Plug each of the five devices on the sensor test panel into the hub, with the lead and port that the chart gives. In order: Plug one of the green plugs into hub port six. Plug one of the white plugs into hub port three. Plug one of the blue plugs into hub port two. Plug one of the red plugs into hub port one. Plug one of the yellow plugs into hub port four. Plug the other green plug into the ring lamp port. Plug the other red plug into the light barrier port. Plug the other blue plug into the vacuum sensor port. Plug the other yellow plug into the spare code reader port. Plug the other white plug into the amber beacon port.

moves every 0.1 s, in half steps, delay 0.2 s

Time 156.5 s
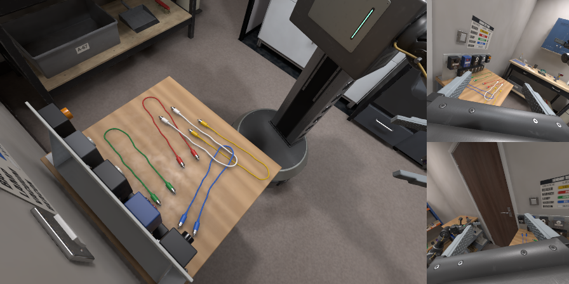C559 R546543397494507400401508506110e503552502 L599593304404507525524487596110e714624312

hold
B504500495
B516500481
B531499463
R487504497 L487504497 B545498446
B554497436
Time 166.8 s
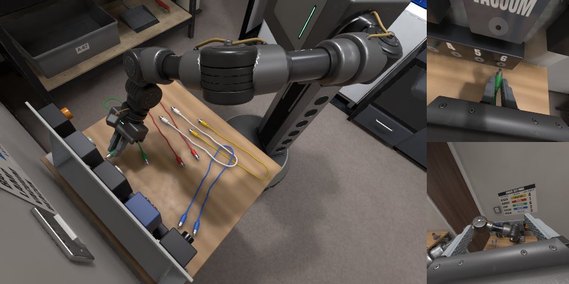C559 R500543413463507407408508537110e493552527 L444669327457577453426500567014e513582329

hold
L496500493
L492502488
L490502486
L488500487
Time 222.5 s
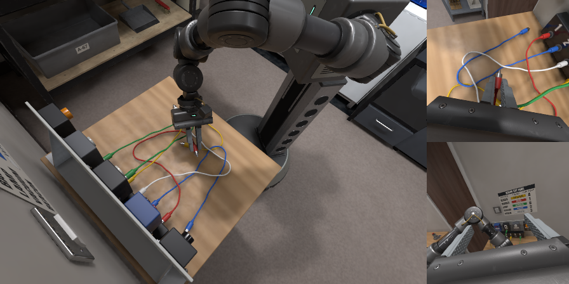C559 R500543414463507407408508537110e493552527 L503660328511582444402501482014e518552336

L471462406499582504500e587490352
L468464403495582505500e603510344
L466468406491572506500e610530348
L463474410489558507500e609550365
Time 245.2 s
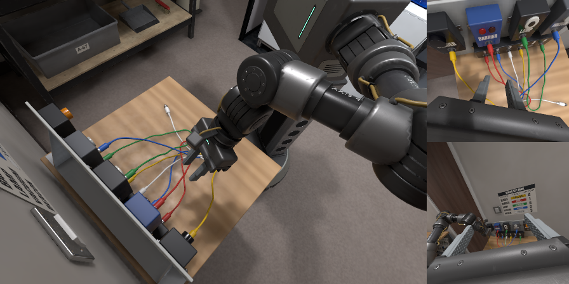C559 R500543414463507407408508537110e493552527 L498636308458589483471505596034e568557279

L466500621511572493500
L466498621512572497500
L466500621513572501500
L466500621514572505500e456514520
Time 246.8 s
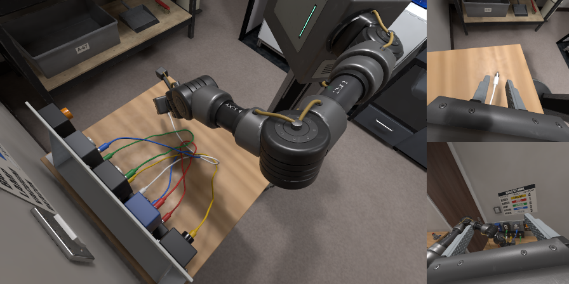C559 R500543413463507407408508537110e493551527 L479664374475578558591499541034e538585293

hold
hold
hold
L499518504500500500496
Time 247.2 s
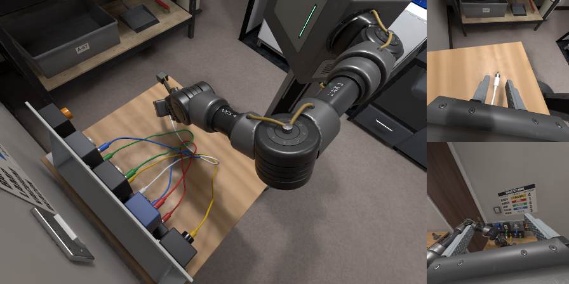C559 R500543413463507407408508537110e493551527 L479666374474577558591500540034e537587293

L498536507
L499546511
L496540509
L498532507
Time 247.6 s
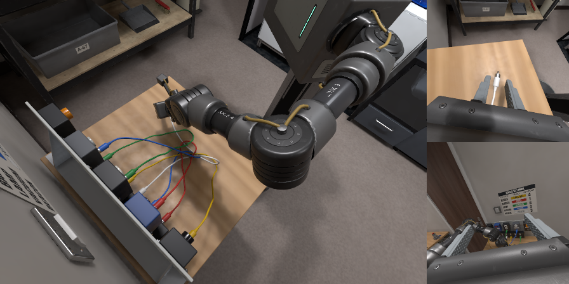C559 R500543413463507407408508537110e493551527 L479672375475577558592500540030e536590294

L497524505
L499514502
hold
hold
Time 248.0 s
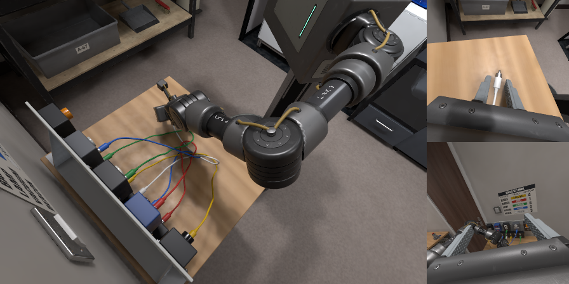C559 R500543413463507407408508537110e493551527 L478677376475577558592500540030e535594296

L500498500500500500470
hold
hold
hold
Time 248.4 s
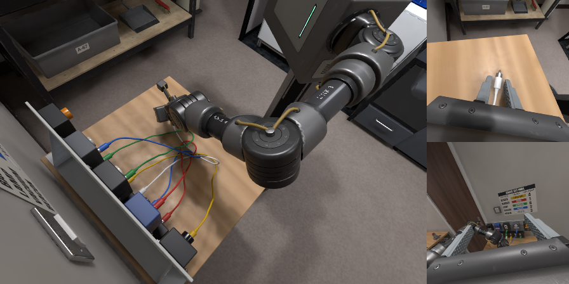C559 R500543413463507407408508537110e493551527 L478677376475577558591500540014e535594296

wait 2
L495480497
L488456493500496500500
L477434485494478491500
L470426479487456483500
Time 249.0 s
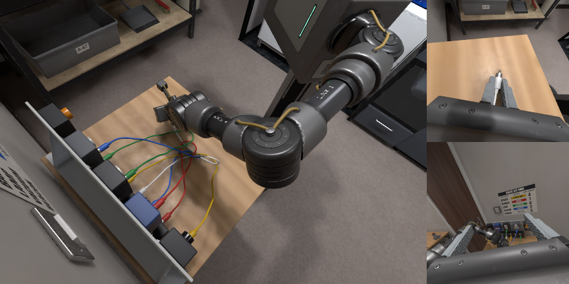C559 R500543413463507407408508537110e493551527 L477675376474577558591500541014e535592295

L458428476484440478500
L453440473484430478500e470424541
L448454468483424482500e463434554
L447464465484422486500
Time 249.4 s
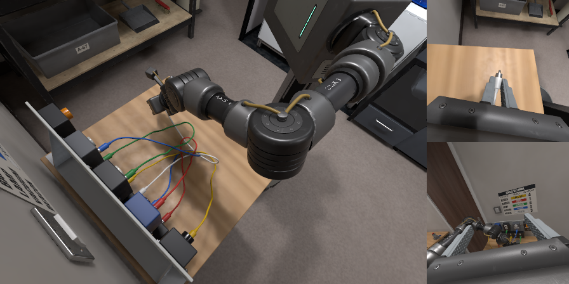C559 R500543413463507407408508537110e493551527 L471661372468584543575494566014e532579299

L446472467485422490500
L447478467486422493500
L446480467487422499500
L445482465487422506500
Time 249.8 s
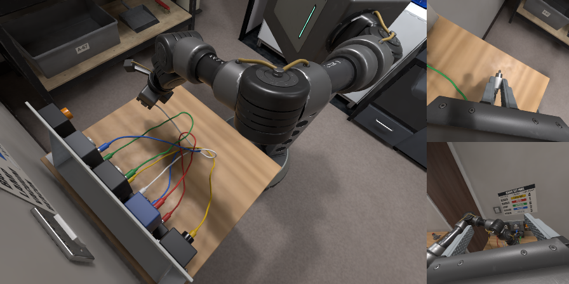C559 R500543413463507407408508537110e493551527 L461655365461591516532497595014e524571311

L445482465488420509500
L445482465489420513500
L442482462489424520500e465494592
L439482458490426523500e466492603
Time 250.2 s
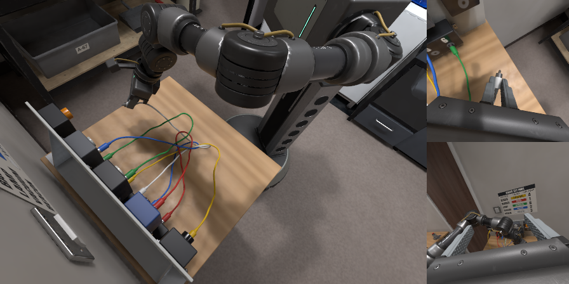C559 R500543413463507407408508537110e493551527 L450651359457589487479504598014e517569326

L434480454488430526500e471504601
L431482450491438527500e473522592
L439490450493460519500
L448494452497480511500
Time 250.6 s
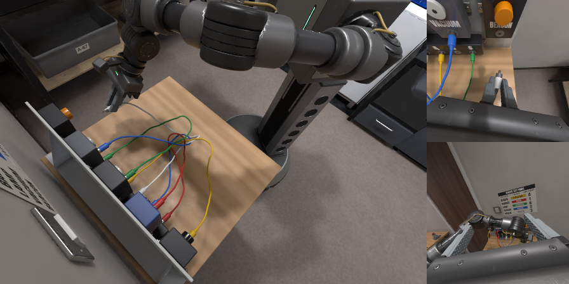C559 R500543414463507407408508537110e493551527 L438647350457581460435503576014e511570344

L460500459
L471502469
L485502483
L494500493
